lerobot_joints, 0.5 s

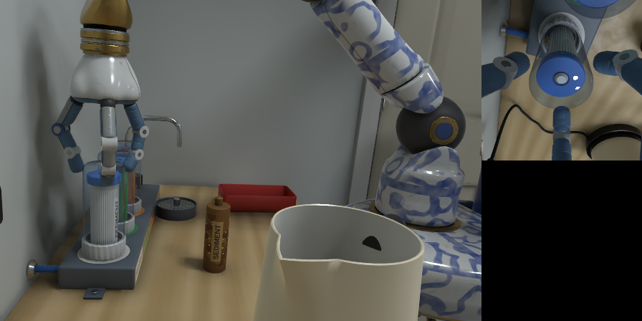R joints 9 40 33 72 -22 74 -141, 603 92 163, 0 -1 -100, -96 28 -1, 61, tips 0 -39 146, 34 19 147, -33 19 147. Torso joints 454. Camera 513 642 307, -17 -96 -22, -98 16 8
{"j1.pos": 9.3, "j2.pos": 40.3, "j3.pos": 32.7, "j4.pos": 71.6, "j5.pos": -21.8, "j6.pos": 73.9, "j7.pos": -140.9, "grip.pos": 43, "thumb_x.pos": 0.0, "thumb_y.pos": -38.8, "thumb_z.pos": 146.2, "index_x.pos": 33.6, "index_y.pos": 19.1, "index_z.pos": 146.6, "middle_x.pos": -33.3, "middle_y.pos": 19.2, "middle_z.pos": 146.6, "t1.pos": 454.5}

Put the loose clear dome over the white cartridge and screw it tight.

{"j1.pos": 9.8, "j2.pos": 40.6, "j3.pos": 33.6, "j4.pos": 71.8, "j5.pos": -22.5, "j6.pos": 73.8, "j7.pos": -145.8, "grip.pos": 37, "thumb_x.pos": 0.0, "thumb_y.pos": -34.8, "thumb_z.pos": 146.2, "index_x.pos": 30.1, "index_y.pos": 17.6, "index_z.pos": 146.6, "middle_x.pos": -29.3, "middle_y.pos": 17.2, "middle_z.pos": 146.6, "t1.pos": 454.5}
